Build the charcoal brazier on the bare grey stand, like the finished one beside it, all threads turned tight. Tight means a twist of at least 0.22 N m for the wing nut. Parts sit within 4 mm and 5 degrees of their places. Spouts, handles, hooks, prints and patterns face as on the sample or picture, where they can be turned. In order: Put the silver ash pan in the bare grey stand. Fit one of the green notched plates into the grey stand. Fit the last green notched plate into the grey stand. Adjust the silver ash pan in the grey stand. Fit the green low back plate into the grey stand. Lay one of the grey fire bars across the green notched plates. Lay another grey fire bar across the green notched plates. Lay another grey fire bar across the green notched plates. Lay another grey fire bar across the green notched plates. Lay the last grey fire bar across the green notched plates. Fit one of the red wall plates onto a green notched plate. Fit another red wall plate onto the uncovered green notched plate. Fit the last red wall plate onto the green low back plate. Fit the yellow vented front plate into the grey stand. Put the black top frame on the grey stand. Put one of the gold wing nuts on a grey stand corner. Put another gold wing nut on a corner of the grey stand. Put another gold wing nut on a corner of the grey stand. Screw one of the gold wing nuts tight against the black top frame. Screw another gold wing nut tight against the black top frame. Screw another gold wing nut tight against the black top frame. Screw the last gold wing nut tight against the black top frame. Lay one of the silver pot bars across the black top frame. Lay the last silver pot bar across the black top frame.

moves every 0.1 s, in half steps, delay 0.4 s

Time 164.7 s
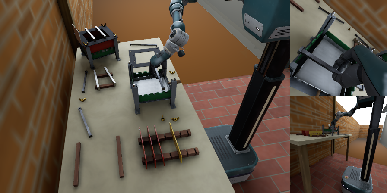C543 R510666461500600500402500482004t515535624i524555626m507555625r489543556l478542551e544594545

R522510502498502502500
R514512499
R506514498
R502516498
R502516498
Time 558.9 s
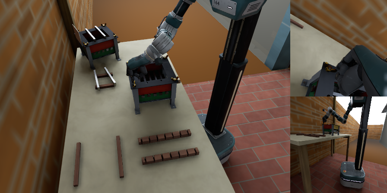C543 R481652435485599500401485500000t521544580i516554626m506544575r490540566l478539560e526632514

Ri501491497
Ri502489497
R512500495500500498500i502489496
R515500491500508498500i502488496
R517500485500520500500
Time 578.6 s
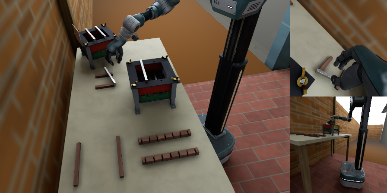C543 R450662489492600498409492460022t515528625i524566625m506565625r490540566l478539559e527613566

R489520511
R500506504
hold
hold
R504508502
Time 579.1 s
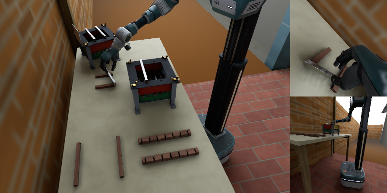C543 R438680498491599495412490454022t515528625i524566625m506565625r490540566l478539559e525613564

R505518506502504500500
R506526504
R504530500
R504530498
R502526498
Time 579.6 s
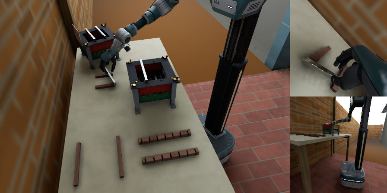C543 R438683499491599495411490455022t515528625i524566625m506565625r490540566l478539559e525614564

R502516498
hold
hold
hold
Rt500505500i500495500m500496500
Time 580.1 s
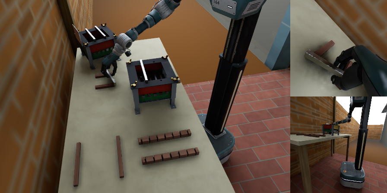C543 R438691500491600496411490456022t515528625i524566625m506565625r490540566l478539559e526617561

hold
Rt500505500i500495500m500496500
Rt500505500i499500500m500501500
Rt500505500
Rt499505500i500501500
Rt499505500
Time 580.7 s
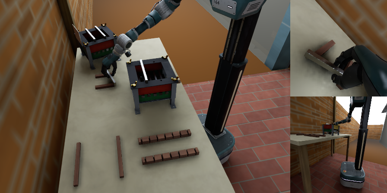C543 R438691500491599496411490456015t515532625i524562626m506563625r490540566l478539559e526617560

Rt500505500
Rt500503498i500497499m500499499
Rt501509496i499493498m500495498r500501498l501501499
Rt502514494i498490497m500492497r500500497l501501497
Rt502516494i498490497m500492497r500500497
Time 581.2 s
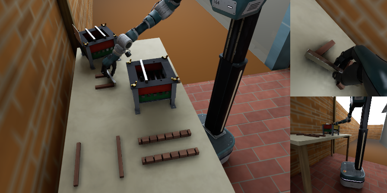C543 R438691500491599496411490456010t515539625i524563626m506564625r490540566l478539559e526617560

Rr500500497l501500497
Rr500500497
Rr500500497l500500498
Rr500500497l500500498
hold
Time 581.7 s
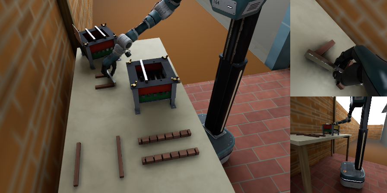C543 R438691500491600496411490456007t515540624i524562625m506563624r490540563l479540557e526617560

R504486498r500501497l500501498
R504466500
R502438500
R502412498m499494498r500501499l500501499
R502396498
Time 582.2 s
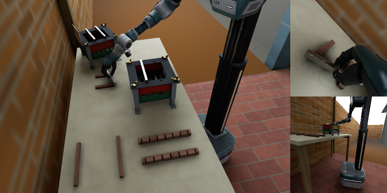C543 R438691500491600496411490456007t515540624i524562625m506563624r490540559l479540553e526617560

R502390500
R502390500r499501499l500501499
R502390498
R504392498e480446526
R504394498e480446524
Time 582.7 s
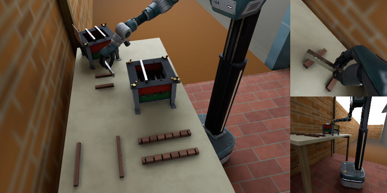C543 R438671500491599496411490456007t515540624i523562625m506563625r490542557l478541552e525611567

R502410500
R502432500
R502456500
R504478498
R504494498
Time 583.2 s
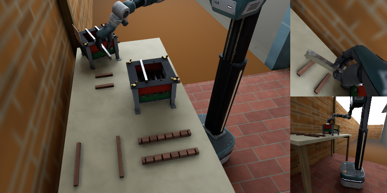C543 R438643500490599496411490456007t515540624i523562625m506563625r490542556l478542551e520598575

hold
hold
hold
B499500500
B491502500
B477506500
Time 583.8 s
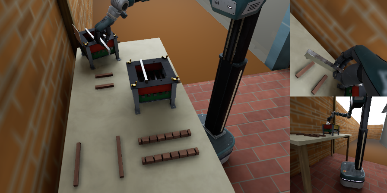C543 R438636500491599496411490456007t515540624i523562625m506563625r490542556l478542551e519594576

B462511499
B453514498
B450515498
B455513499
B467509500
B483505500
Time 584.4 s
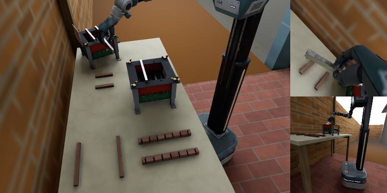C543 R446637502491600496411490456007t515540624i523562625m506563625r490542556l478542551e527593579

hold
hold
hold
hold
hold
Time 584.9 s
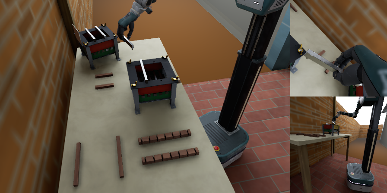C543 R469636509490599496411489456007t515540624i523562625m506563625r490542556l478542551e548594584

hold
hold
hold
hold
R506496496
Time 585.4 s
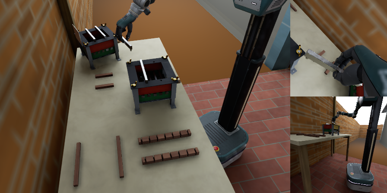C543 R467636508491599496411490456007t515540624i523562625m506563625r490542556l478542551e548593584

R519496484500502500500
R535496467500506500500
R553498444498508500500
R564500431498510500500
R570504423498512500500
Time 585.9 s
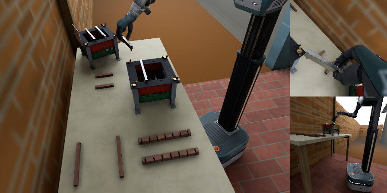C543 R467636508491599496411490456007t515540624i523562625m506563625r490542556l478542551e548594584

R570506423498514498500
R570508423498512498500
R572510424498512498500
R573510422498512500500
R572512424498512500500
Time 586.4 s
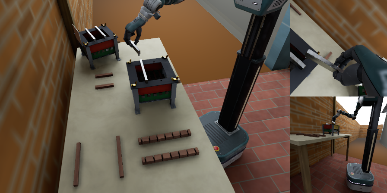C543 R480637493491599495407490464007t515540624i523562625m506563625r490542556l478542551e548604577

R570514425498512498500
R564514433498510498500
R550514448498508500500e508528448
R535514465500506500500e507516466
R517508483
